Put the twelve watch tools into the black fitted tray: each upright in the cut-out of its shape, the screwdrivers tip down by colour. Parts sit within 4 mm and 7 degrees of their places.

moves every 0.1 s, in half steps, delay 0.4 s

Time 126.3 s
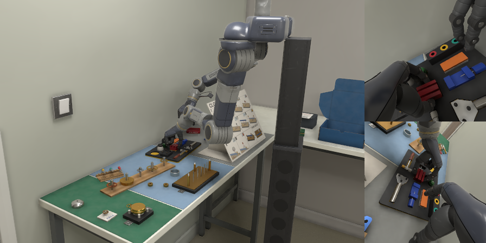C517 R509646694500600500439500420095t515492624i524602625m506602625r490540566l479539559e590559718 L491662656507599514590500457030t515475624i524430625m507430625r490460563l479461557e536610561

Lt500503500i500496500m500496500
Lt500504500i500495500m500496500
Lt500505500m500497500r500500502l500500501
Ll500500502
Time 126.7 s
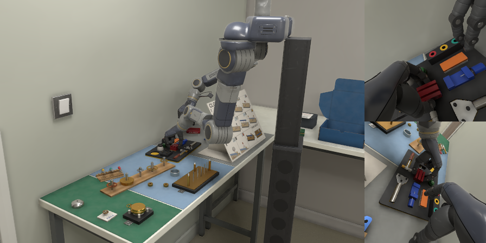C517 R509646694500600500439500420095t515492624i524602625m506602625r490540566l479539559e590559718 L492662656507599514590500457032t515477624i524430625m507429625r490460563l479461557e536610561

Lm500499500r500500502
hold
Lt500501500l500500501
hold
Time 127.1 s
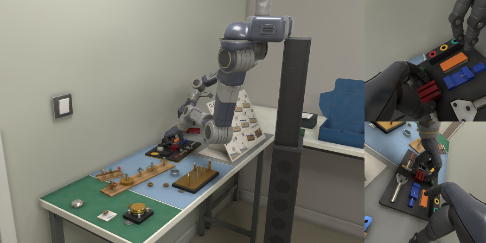C517 R509646694500600500439500420095t515492624i524602625m506602625r490540566l479539559e590559718 L492662656507599514590500457041t515481624i524424625m507424625r490460564l479461557e536610561

hold
L500482498
L500462498
L500444498
L501436496
L500446498
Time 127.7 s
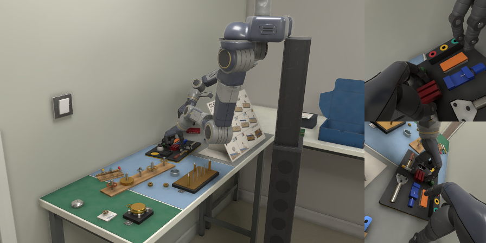C517 R509646694500600500439500420095t515492624i524602625m506602625r490540566l479539559e590559718 L492661656507599514590500457044t515483624i524424625m507424625r490460566l479461560e536610561

L500462498
L502480498
hold
hold
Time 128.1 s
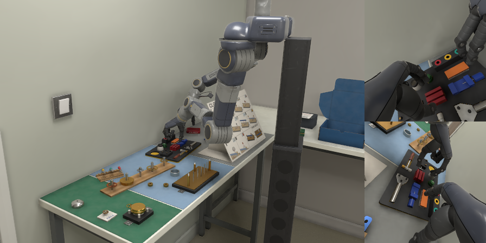C517 R509646694500600500439500420095t515492624i524602625m506602625r490540566l479539559e590559718 L491648656507599514590500457044t515483624i524424625m507424625r490460566l479461560e536609562

hold
Lt500501500i500498500
Lt499507501i498491502m499509497
Lt500517501i496483501m498525480
Lt500524499i495477499m499531460
Lt500521498i494481497m501519461
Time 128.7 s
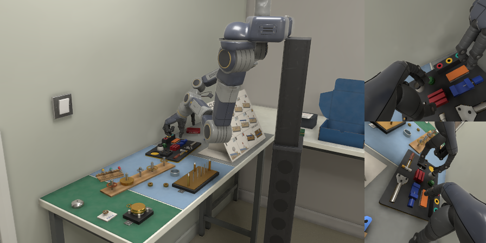C517 R509646694500600500439500420095t515492624i524602625m506602625r490540566l479539559e590559718 L492646656507599514590500457044t515483624i524424625m507424625r490460566l479461560e535609562

Lt500513498i495489497m501507476
Lm501501489
Lm500501494
Lm500500496
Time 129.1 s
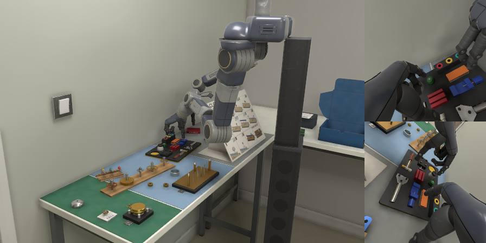C517 R509646694500600500439500420095t515492624i524602625m506602625r490540566l479539559e590559718 L492646656507599514590500457061t515503625i519401626m505454593r490460566l479461560e535609562

L495498493500498500500t500492502i500508502
L487500485500496500500t500484502i500512502
L477500475500492500500t500485501i500512501
L465500464498488502500t500490500i500511500
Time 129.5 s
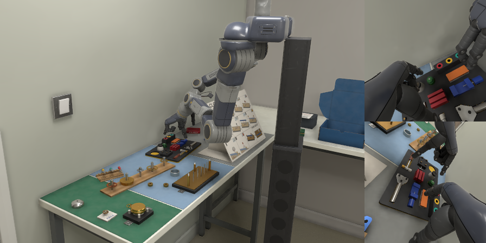C517 R509646694500600500439500420095t515492624i524602625m506602625r490540566l479539559e590559718 L492646656507599514590500457072t515512623i515394624m506457575r490460566l479461560e535609562

L456500456498486502500t500492499i500510499
L451502451498484502500t500490500i500511500
L448502448498482502500t500489500i500512500
L446502447498482500500t500490500i500512500
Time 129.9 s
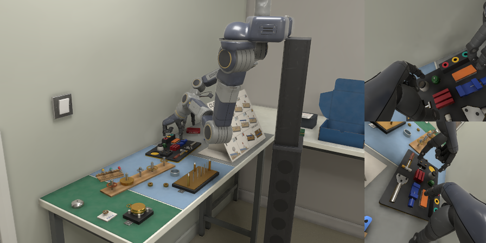C517 R509646694500600500439500420095t515492624i524602625m506602625r490540566l479539559e590559718 L488646652506599514592500461049t515496625i515408626m506456574r490460566l479461560e536610561

L448502448498482500500t500491500i500512500
L448500448498482502500t500491500i500511500
L448500448498482502500t500490500i500505500
L448502448498482502500t500496500i500504500
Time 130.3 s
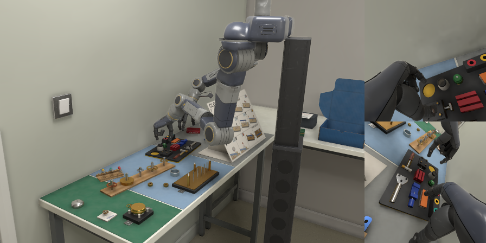C517 R509646693500600500439500420095t515492624i524602625m506602625r490540566l479539559e590559718 L476647642504599512596500473030t515485625i515423625m506456574r490460566l479461560e536610559

L448502448498482502500t500496500
L446500447498482502500t500496499i500506499
L446500447498482500500t500498500i500501500
L446502447498482500500t500499500
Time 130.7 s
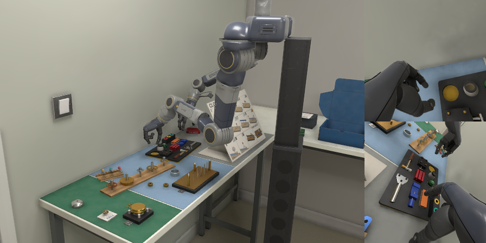C517 R509646694500600500439500420095t515492624i524602625m506602625r490540566l479539559e590559718 L463647629502599511599500488013t515473625i515434626m506457574r490460566l479461560e535610558

L448502448498482502500
L448500448498482502500
L448500448498482500500
L448502448496482499500
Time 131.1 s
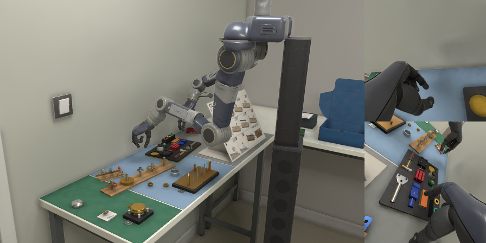C517 R509646694500600500439500420095t515492624i524602625m506602625r490540566l479539559e590559718 L452648619501600510600499501009t515471625i515437625m506457574r490460566l479461560e534610558

L448502448496484501500
L448506448498484502500
L450512448498482500500
L453518453498484500500
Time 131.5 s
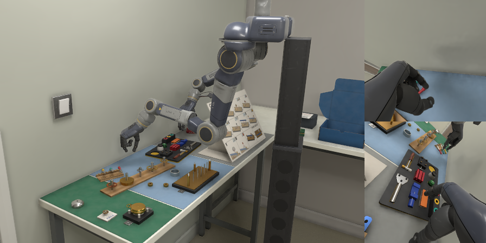C517 R509646694500600500439500420095t515492624i524602625m506602625r490540566l479539559e590559718 L438648607500600507599499516009t515471625i515436626m506457574r490460566l479461560e528608560

L461524461498488502500
L473528472500490500500
L485526484500494500500
L494522490
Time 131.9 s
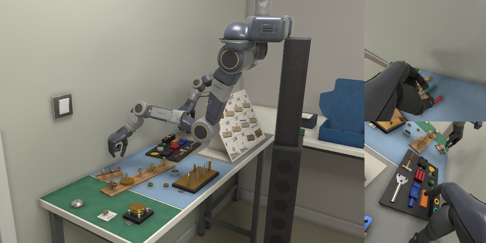C517 R509646694500600500439500420095t515492624i524602625m506602625r490540566l479539559e590559718 L427651596499600505596499528009t515471625i515436626m506457574r490460566l479461560e522606562

L499514496
hold
hold
hold
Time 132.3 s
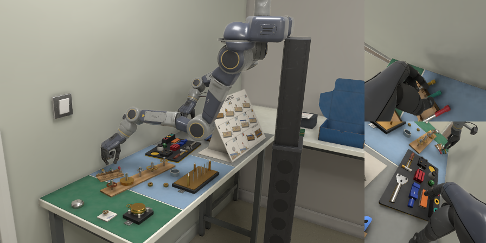C517 R508646694500600500439500420095t515492624i524602625m506602625r490540566l479539559e590559718 L423657592499600504595499532009t515471625i515436626m506457574r490460566l479461560e520605563

L503512497
L503526497500498500500
L501528496
L500522498
hold
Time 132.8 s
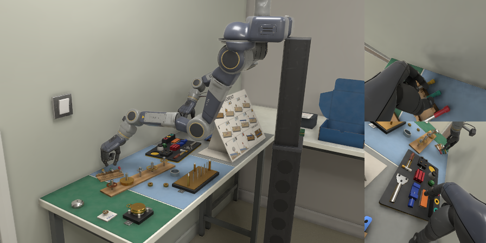C517 R509646694500600500439500420095t515492624i524602625m506602625r490540566l479539559e590559718 L422658592499600504595500532009t515471625i515436626m506457574r490460566l479461560e519605563

L503502497
L503500497t500495500i500505500
Lt500494500
Lt500494500i501506500
